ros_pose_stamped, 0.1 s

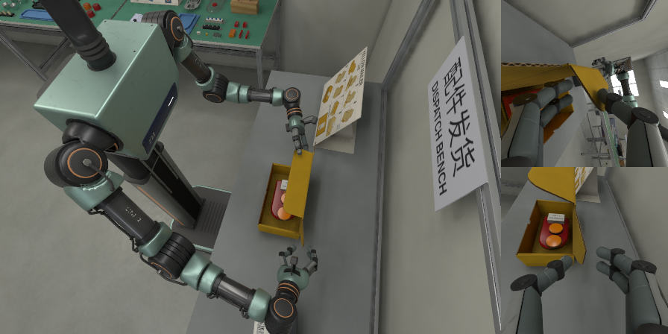R 599 -226 222, 14 81 -58, 98 -4 18, 33, tips 0 -25 145, 12 24 147, -12 24 147. L 542 120 247, 33 -93 -19, -30 -29 91, 33, tips 0 26 146, 12 -24 147, -12 -24 146. Base. Camera 551 -391 1076, -19 44 -88, 96 25 -9
right_pose: {position: {x: 0.5989, y: -0.2264, z: 0.2222}, orientation: {x: -0.609, y: -0.645, z: -0.383, w: 0.256}}
right_gripper: {position: 0.0327}
right_thumb: {thumb_x: 0.0000, thumb_y: -0.0255, thumb_z: 0.1450}
right_index: {index_x: 0.0115, index_y: 0.0244, index_z: 0.1468}
right_middle: {middle_x: -0.0115, middle_y: 0.0243, middle_z: 0.1467}
left_pose: {position: {x: 0.5416, y: 0.1196, z: 0.2469}, orientation: {x: 0.772, y: -0.019, z: 0.227, w: 0.594}}
left_gripper: {position: 0.0334}
left_thumb: {thumb_x: 0.0000, thumb_y: 0.0265, thumb_z: 0.1455}
left_index: {index_x: 0.0115, index_y: -0.0242, index_z: 0.1467}
left_middle: {middle_x: -0.0115, middle_y: -0.0239, middle_z: 0.1463}
base: {forward: 0.0000, left: 0.0000, turn_left: 0.000}

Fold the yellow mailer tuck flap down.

right_pose: {position: {x: 0.5990, y: -0.2264, z: 0.2221}, orientation: {x: -0.609, y: -0.646, z: -0.383, w: 0.256}}
right_thumb: {thumb_x: 0.0000, thumb_y: -0.0258, thumb_z: 0.1451}
right_index: {index_x: 0.0115, index_y: 0.0242, index_z: 0.1465}
right_middle: {middle_x: -0.0115, middle_y: 0.0245, middle_z: 0.1467}
left_pose: {position: {x: 0.5386, y: 0.1252, z: 0.2594}, orientation: {x: 0.774, y: 0.078, z: 0.141, w: 0.612}}
left_gripper: {position: 0.0331}
left_thumb: {thumb_x: 0.0000, thumb_y: 0.0258, thumb_z: 0.1454}
left_index: {index_x: 0.0115, index_y: -0.0246, index_z: 0.1468}
left_middle: {middle_x: -0.0115, middle_y: -0.0243, middle_z: 0.1464}
base: {forward: 0.0000, left: -0.0001, turn_left: 0.000}
